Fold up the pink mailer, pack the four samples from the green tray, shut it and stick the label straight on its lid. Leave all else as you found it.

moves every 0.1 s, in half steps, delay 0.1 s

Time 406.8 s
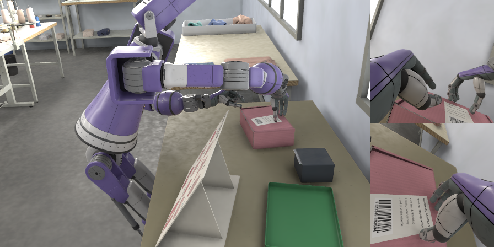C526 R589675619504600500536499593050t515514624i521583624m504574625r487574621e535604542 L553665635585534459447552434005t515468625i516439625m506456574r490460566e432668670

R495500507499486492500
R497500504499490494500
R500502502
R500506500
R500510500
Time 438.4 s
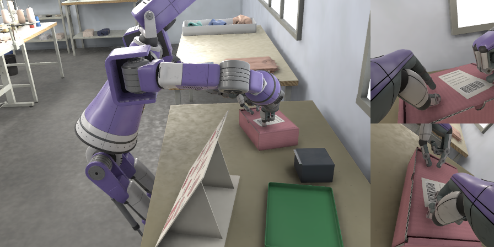C526 R574681601501600503517497599000t522558611i521542564m506540564r490538559e533599524 L568677637545577454411544488002t516465624i515439626m506456574r490460566e472637708

L502516500t498504501
Lt497507502
Lt496509503
Lt496511503
Lt495513503
Lt494514503
R502498500 Lt494515503
R500496502 Lt493516503
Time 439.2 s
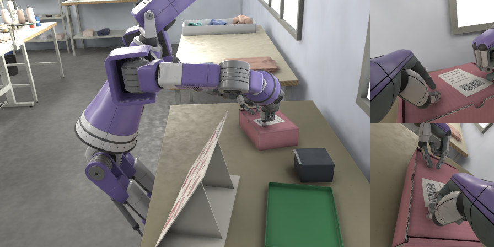C526 R574681601501600503517497599000t521558611i521542564m506540564r490538559e533599524 L568678636545576453411545488000t518461623i515439626m506456574r490460566e472638707

R500494502 Lt493517503
R500494502 Lt492518503
R500494500 L500514502t492519503
R502492502 Lt492520503
Lt491521503
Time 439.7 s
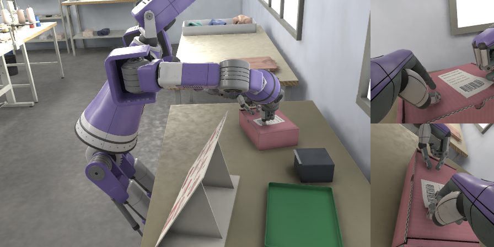C526 R574680601501600503517497599000t521558612i521542564m506540564r490538559e533598524 L569677636545576453411545488000t517463623i515439626m506456574r490460566e472638707

R502494500
Lt490522503
Lt490523503
Lt490523502
Lt489524502
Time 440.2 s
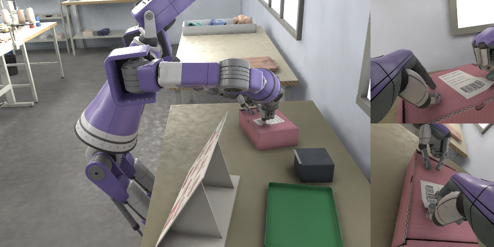C526 R574679602501600503517497599000t521558612i521542564m506540564r490538559e533597524 L569677636545576453411545488002t517464624i515439626m506456574r490460566e472638707

hold
R502496500 Lt489525502
R502494502 Lt489525501
R502492502 Lt488526501
R502492502 Lt488526501
R501492504 Lt488526501
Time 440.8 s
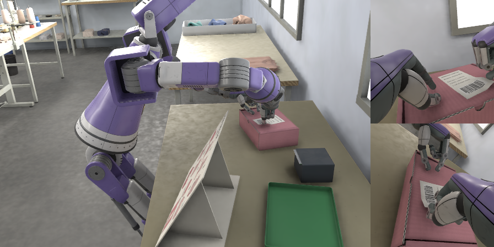C526 R574678602501600503517497599000t522557612i521542564m506540564r490538559e533597524 L569677636545576453412545488002t516465624i515439626m506456574r490460566e472638707

R501492504 Lt488527501
R501492504
R501492504 Lt488527502
Lt488528502
R502496502t500504497
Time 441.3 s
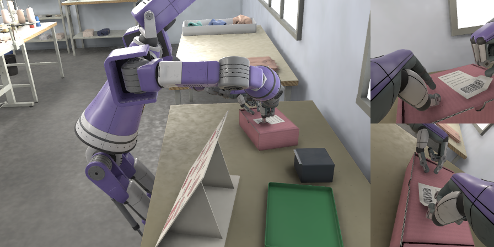C526 R574676603501600503516497599000t522557612i521542564m506540564r490538559e533596525 L569677636545576453412545488003t516466623i515439626m506456574r490460566e473638707

Lt487528501
hold
Rt500504497
hold
Rt501505497
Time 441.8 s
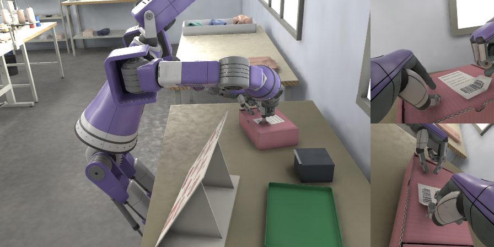C526 R574676603501600503517497599000t522558611i521542564m506540564r490538559e533596525 L569677636545576453412545488003t516466624i515439626m506456574r490460566e473638707

R502498502
R502496502t501505497
R503496504
R503494504
R504494503t500504497
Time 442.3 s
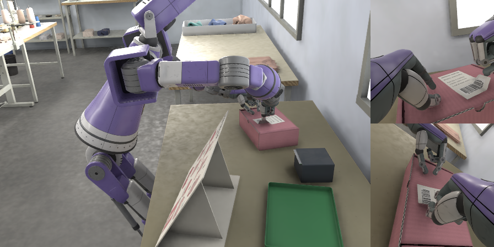C526 R574675603501600503516497599000t524560611i521542564m506540564r490538559e533596525 L569677636545576453412545488003t516466624i515439626m506456574r490460566e473638707

R504496503
R504498503
R505498505
R506498503
R504498503
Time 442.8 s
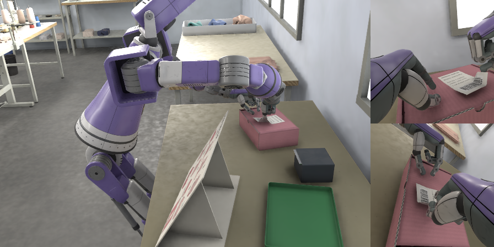C526 R575674604501600503517497599000t523561610i521542563m506540564r490538559e533595525 L569677636545576453412545488003t515466624i515439626m506456574r490460566e473638707

R504498503
R505496505
R507496505
hold
R504498503
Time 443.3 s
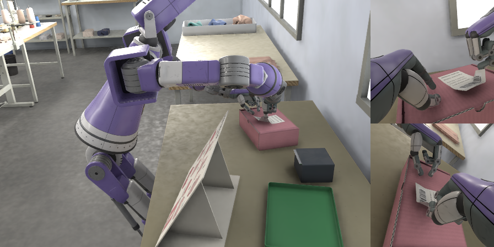C526 R577673604501600503517497599000t523561610i521542563m506540564r490538559e533595526 L569677636545576453412545488003t515466624i515439626m506456574r490460566e473638707

R504500503
Lt487528500
hold
hold
Lt487527501
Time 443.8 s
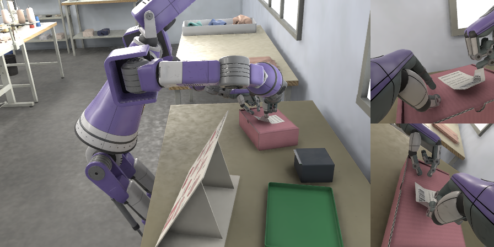C526 R577673605501600503517497599000t523561610i521542563m506540564r490538559e533596527 L569677636545576453412545488005t515467623i515439626m506456574r490460566e473638707

hold
hold
Lt487526502
R502502500
Lt487525502
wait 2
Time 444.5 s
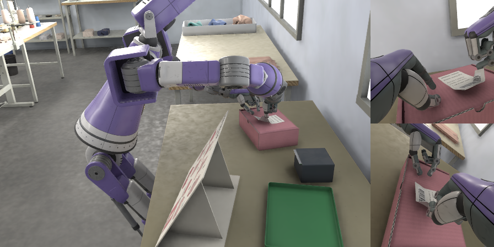C526 R577673605501600503517497599000t523561610i521542563m506540564r490538559e533596527 L569676636545576453412545488004t515467624i515439626m506456574r490460566e472638707

L497520504t488529500i500496500
L497516504t488533499i499494500
L498512502t488534499
L496508499502500500500t489533499
L493506493505500495500i500499500
L492504485510498489500t490525499
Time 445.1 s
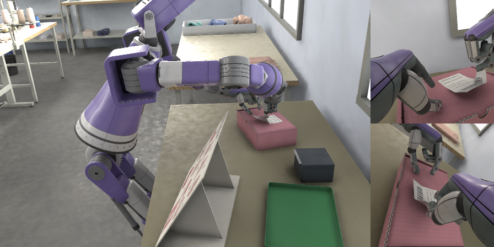C526 R577673605501600503517497599000t523561610i521542563m506540564r490538559e533596527 L569675636546576454412546489018t513478624i515433626m506456574r490460566e473637708

L491506475513498482500t492521499
L488506468513500478500t495519499
L489506464511500477500t501517500
L493508465511500479500t503514501
L497510465508500485500t506511502
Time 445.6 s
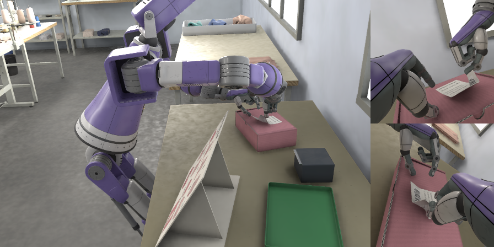C526 R577673605501600503517497599000t523561610i521542563m506540564r490538559e533596527 L567673629559571462422562494024t505484624i515434626m506456574r490460566e470645703

L500510468503500490500t508508502
L506510471501500494500t509506501e507526477
L507512475t508504501
L509510479t506503501
L507510481t504501501
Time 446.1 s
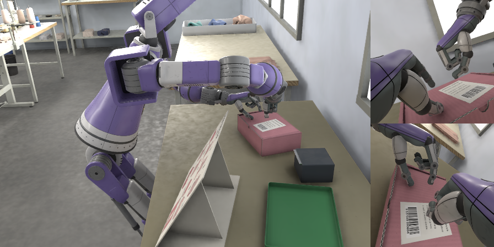C526 R577673605501600503517497599000t523561610i521542563m506540564r490538559e533596527 L568673622564568465426567496021t514481625i515434626m506456574r490460566e471653697

R500500500 L504508486t502501500
R502498500 L503506490t501501500
R502496500 Lt500500499
R502494500
R502494500 Lt499499500
